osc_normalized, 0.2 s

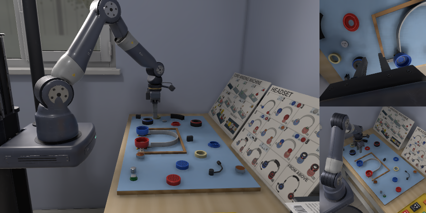R 435 265 85, 0 0 -100, 0 -100 0, 35. Base. Camera 396 -834 409, 6 97 -25, 100 -6 1

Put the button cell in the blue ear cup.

[0.152, 0.233, -0.056, 0.000, 0.000, 0.000, 0.39, 0.000, 0.000, 0.000]
